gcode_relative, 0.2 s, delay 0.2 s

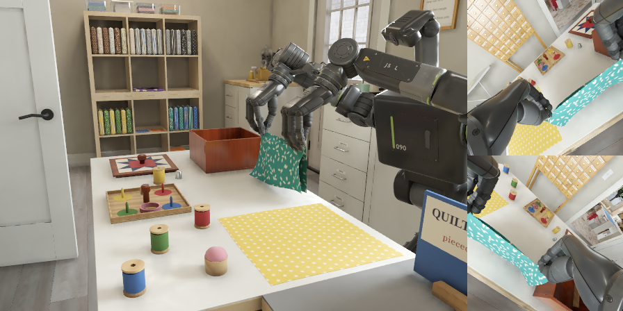R 558 -182 134, 0 0 -100, 100 -7 0, 0, tips 16 41 123, 22 49 125, 4 46 125, -13 47 121, -28 49 109. L 592 4 135, 1 0 -100, -96 26 -1, 0, tips 14 -38 125, 22 -49 125, 5 -48 125, -12 -47 122, -28 -49 109. Base. Camera 1148 654 328, -49 -83 -25, -86 51 0

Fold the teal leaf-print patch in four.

T1 G91 G1 X-32.3 Y5.1 Z-13.3
T2 G91 G1 X-33.0 Y6.1 Z-13.0 A0.0 B0.0 C0.0 S0.3
